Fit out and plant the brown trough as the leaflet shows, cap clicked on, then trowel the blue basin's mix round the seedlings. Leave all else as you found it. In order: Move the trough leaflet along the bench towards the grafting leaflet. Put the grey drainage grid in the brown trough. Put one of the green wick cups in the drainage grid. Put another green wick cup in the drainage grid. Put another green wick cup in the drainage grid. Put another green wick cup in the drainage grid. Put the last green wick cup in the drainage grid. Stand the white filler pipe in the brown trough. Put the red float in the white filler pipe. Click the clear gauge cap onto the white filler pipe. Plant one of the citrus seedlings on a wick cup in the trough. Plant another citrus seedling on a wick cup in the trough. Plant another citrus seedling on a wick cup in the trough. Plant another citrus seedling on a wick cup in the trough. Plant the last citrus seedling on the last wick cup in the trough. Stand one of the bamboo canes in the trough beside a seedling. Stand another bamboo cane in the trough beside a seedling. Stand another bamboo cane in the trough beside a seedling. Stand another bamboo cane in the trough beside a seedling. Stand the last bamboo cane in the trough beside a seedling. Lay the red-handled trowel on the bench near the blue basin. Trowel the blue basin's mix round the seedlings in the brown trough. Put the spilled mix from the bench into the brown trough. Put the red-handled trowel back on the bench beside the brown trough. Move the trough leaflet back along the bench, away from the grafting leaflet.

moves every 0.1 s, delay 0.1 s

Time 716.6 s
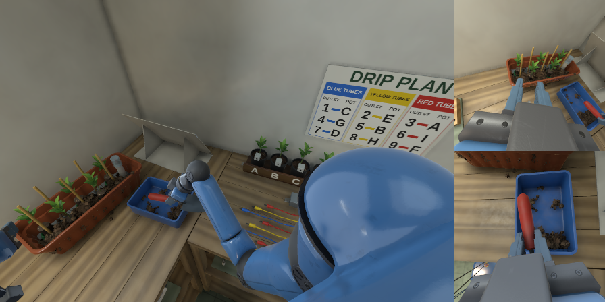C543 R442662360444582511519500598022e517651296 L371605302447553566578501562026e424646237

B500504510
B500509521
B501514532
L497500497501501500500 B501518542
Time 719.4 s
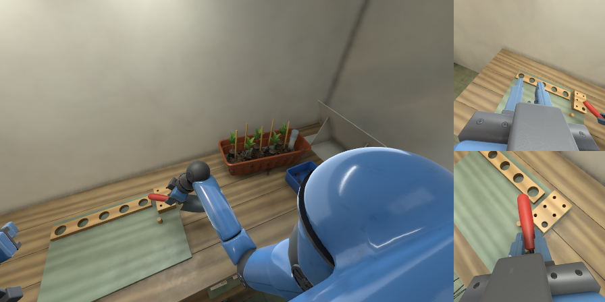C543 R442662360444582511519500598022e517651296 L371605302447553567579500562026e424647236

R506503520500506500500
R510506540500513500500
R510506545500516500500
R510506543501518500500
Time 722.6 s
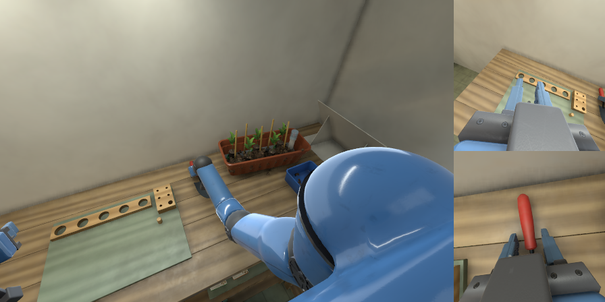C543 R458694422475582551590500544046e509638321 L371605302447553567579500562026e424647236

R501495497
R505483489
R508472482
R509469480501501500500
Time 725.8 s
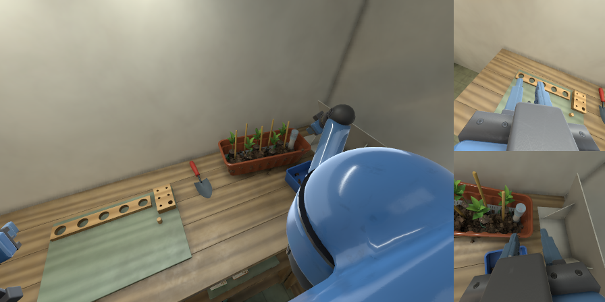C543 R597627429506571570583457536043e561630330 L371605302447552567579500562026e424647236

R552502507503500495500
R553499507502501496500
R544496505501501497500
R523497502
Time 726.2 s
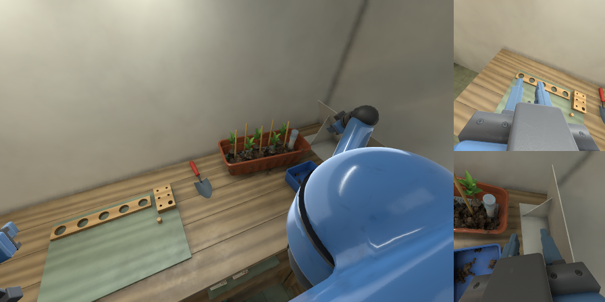C543 R621627432511569572580451535043e571623331 L371605302447552567579500562026e424647236

hold
hold
hold
hold
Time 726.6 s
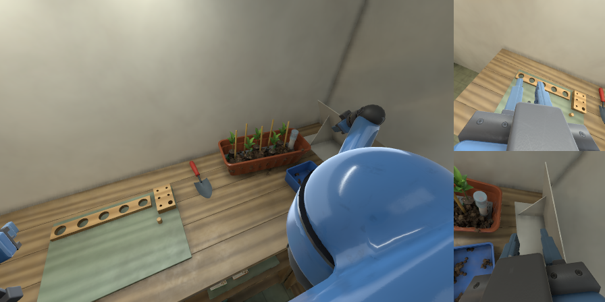C543 R624627432512568572580450534043e574620332 L371605302447553567579500562026e424647236

hold
R500501500
hold
hold
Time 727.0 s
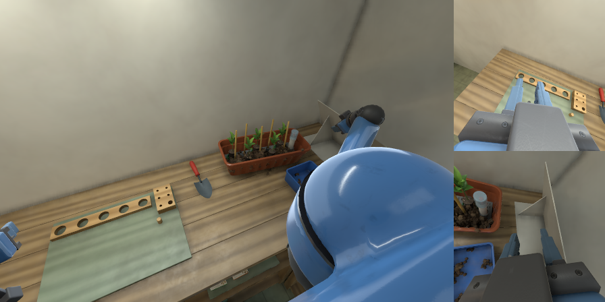C543 R624627432512568572580450534043e574620332 L371605302447552567579500562026e424647236

hold
B500498500
B498492501
B495482501
B493472501
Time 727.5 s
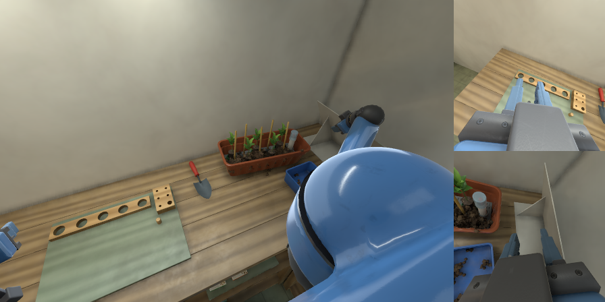C543 R624626433512568572579450534043e574620332 L372606302447553567579500562026e424647237

R505503502 B492466502
B491465502
B492468502
B494475501
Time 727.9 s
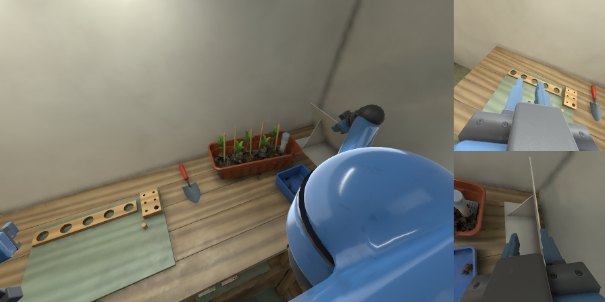C543 R624628432512569572580450534043e571620330 L371605302447552567579501562026e421646235

B496485501
hold
hold
hold
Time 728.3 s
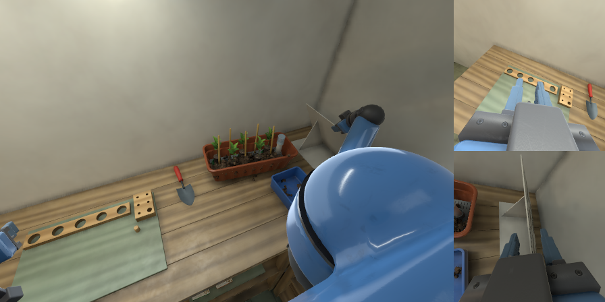C543 R624627433512568572580450534043e574620332 L371605302447552567579501562026e423647236

hold
hold
hold
hold
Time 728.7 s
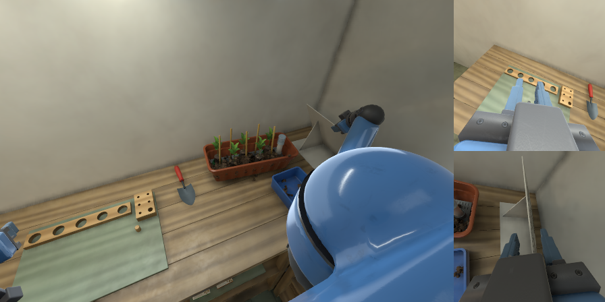C543 R624627433512568572580450534043e574620332 L371605302447553567579500562026e424647236

hold
hold
hold
R503507506500503500500
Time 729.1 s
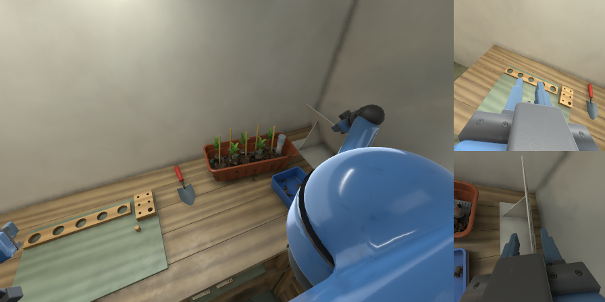C543 R624627433512568572580450534043e574620332 L371605302447553567579500562026e424647236

R505514512500505500500
R505516515
R503515515
R503514514
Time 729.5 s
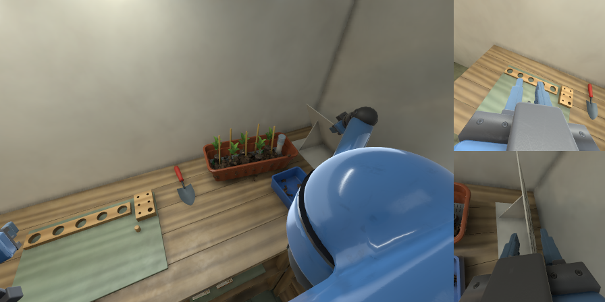C543 R626633438515568571581450531043e573619334 L371605302447553567579500562026e424647236

R503512513
R502507508
hold
hold
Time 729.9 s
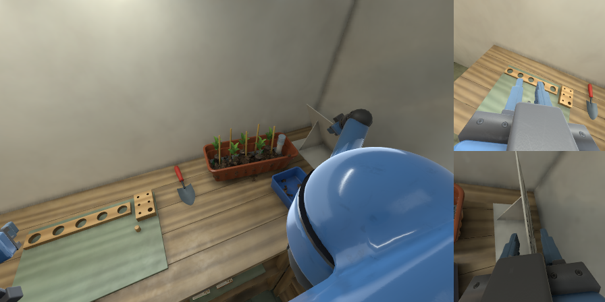C543 R627637442515568571581450531043e574615336 L371605302447553567579500562026e424647236

R500499499500501500460
R500500499500501500460
R500500500500500500460
hold
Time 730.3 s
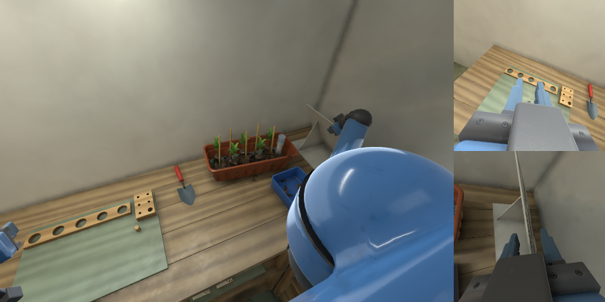C543 R627637442516568571581450530043e574615336 L371605302447553567579500562026e424647236

hold
R500500499500500500470
hold
R500499500
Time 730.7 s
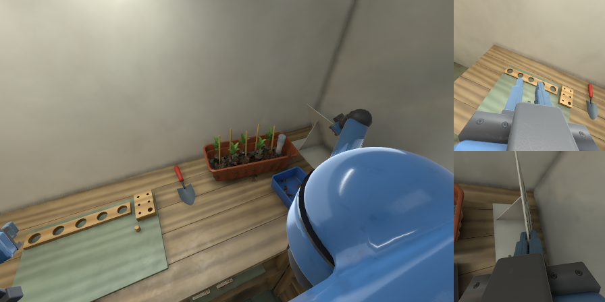C543 R627637442516568571581450530007e574615336 L371605302447553567579500562026e424647236

hold
hold
hold
hold
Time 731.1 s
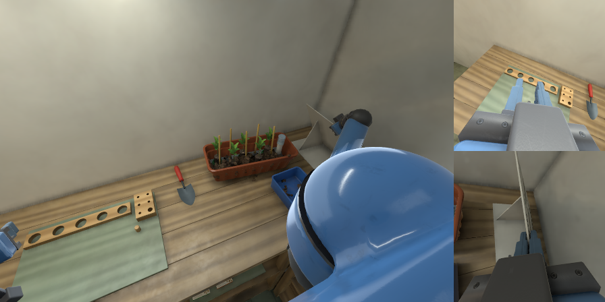C543 R627637442515568571581450530007e574615336 L371605302447553567579500562026e424647236

hold
hold
hold
R500498500
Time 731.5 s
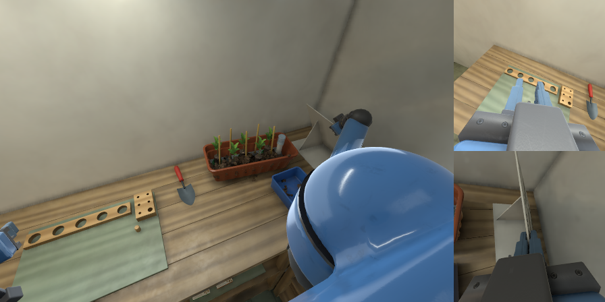C543 R627637442516568571581450530007e574615336 L371605302447553567579500562026e424647236

hold
hold
R500499499
hold
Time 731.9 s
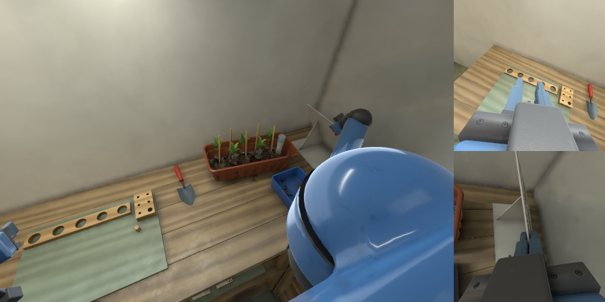C543 R627637442516568571581450530007e574615336 L371605302447553567579500562026e424647236

hold
hold
hold
hold
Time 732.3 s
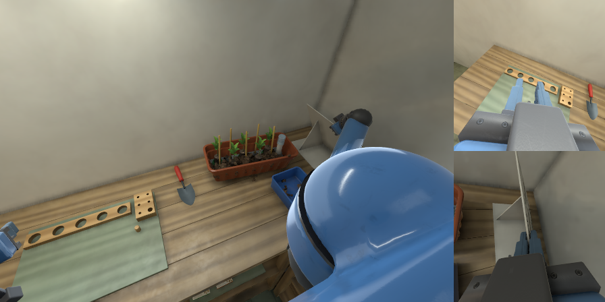C543 R627637442516568571581450530007e574615336 L371605302447553567579500562026e424647236

hold
hold
hold
hold
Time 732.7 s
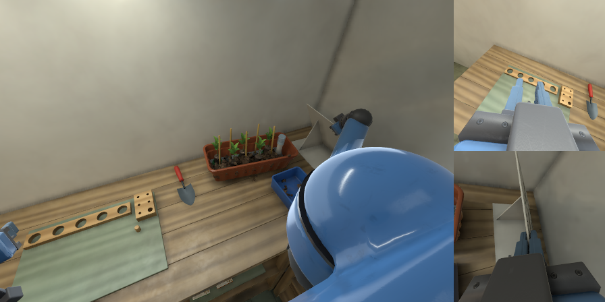C543 R627637442516568571581450530007e574615336 L371605302447553567579500562026e424647236

hold
R500488499
R500477498500501500500
R498467493501505500500
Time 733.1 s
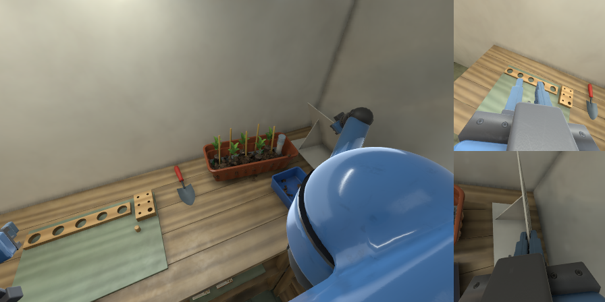C543 R627634442515569571582451530007e574615336 L371605302447553567579501562026e424647236

R494465487501510500500
R490468481501515499500
R489472478501518499500
R489476477500518500500
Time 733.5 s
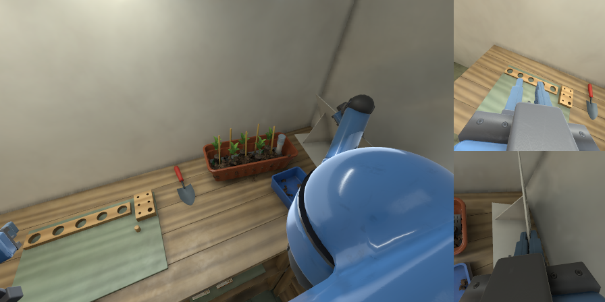C543 R624620436528568567585450515007e571617337 L371605302447553567579501562026e424647236

R489477478500518500500
R489478477501519500500
R489479476501519500500
R488480476500519500500
